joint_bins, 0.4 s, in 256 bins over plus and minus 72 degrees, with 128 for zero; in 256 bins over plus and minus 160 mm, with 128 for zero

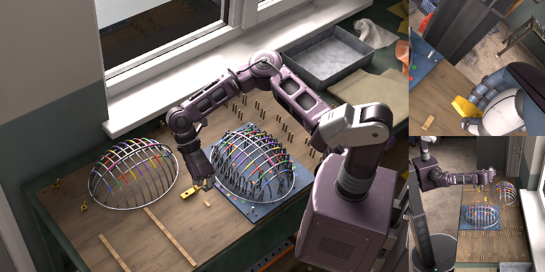R joints 101 40 -119 94 134 -77 -110, 412 -133 128, 1 0 -100, -86 52 -1, 14, tips 13 27 105, 20 53 105, 5 53 105, -8 35 47, -18 35 43. Torso joints 710. Base. Camera 123 711 1269, 22 -65 -73, -93 -36 3

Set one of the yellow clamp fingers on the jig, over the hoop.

137 156 126 139 127 137 153 1 128 128 128 128 128 128 128 128 128 128 128 128 128 128 128 128 128 128 128
